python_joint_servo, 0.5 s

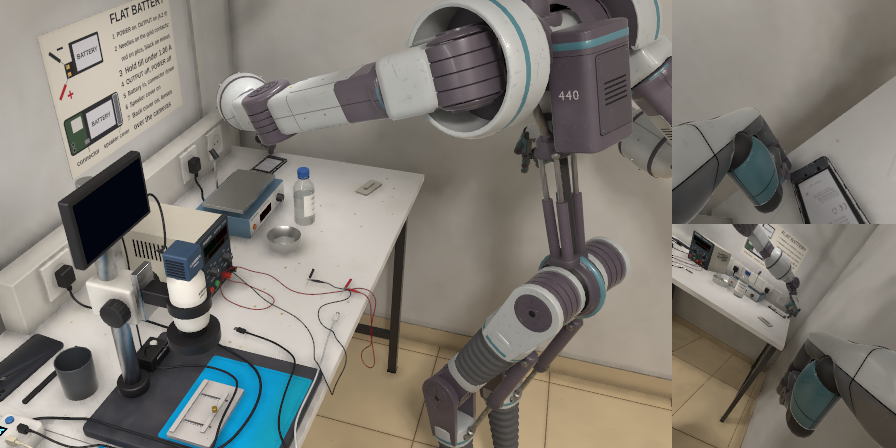R joints -34 13 43 138 79 -62 -53, 255 -387 76, 23 13 -97, 84 47 26, 0, tips 29 54 100, 26 60 154, 8 54 93. L joints 83 14 -75 40 97 -51 -52, 909 22 19, 1 0 -100, -43 90 -1, 0, tips 30 -54 100, 26 -60 154, 8 -55 93. Torso joints 517. Base. Camera -591 1029 872, 64 -55 -53, -65 -76 0
right.servo_j([-0.593, 0.235, 0.745, 2.409, 1.384, -1.077, -0.922])
right.gripper.move(0.000)
right.move_thumb(0.029, 0.054, 0.100)
right.move_index(0.026, 0.060, 0.154)
right.move_middle(0.008, 0.054, 0.093)
left.servo_j([1.450, 0.240, -1.302, 0.702, 1.688, -0.884, -0.908])
left.gripper.move(0.000)
left.move_thumb(0.030, -0.054, 0.100)
left.move_index(0.026, -0.060, 0.154)
left.move_middle(0.008, -0.055, 0.093)
torso.move(0.517)
base.move(0.000, 0.000, 0.000)

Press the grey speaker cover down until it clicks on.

right.move_thumb(0.029, 0.055, 0.099)
right.move_index(0.025, 0.060, 0.154)
left.servo_j([1.447, 0.251, -1.302, 0.717, 1.685, -0.883, -0.903])
left.move_thumb(0.030, -0.055, 0.100)
left.move_index(0.025, -0.059, 0.153)
